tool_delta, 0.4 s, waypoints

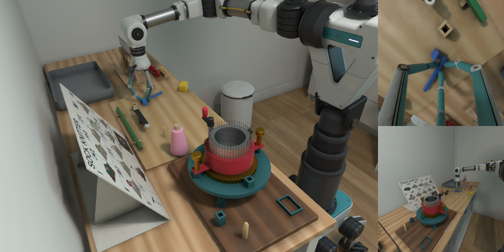R -221 629 1092, 0 100 0, -69 0 72, 18, tips 0 -15 199, 13 8 199, -13 8 199. Base. Camera 648, -3 58 81, 100 5 0

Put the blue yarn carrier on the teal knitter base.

R500500501500500500482t500517494i480488491m520488491
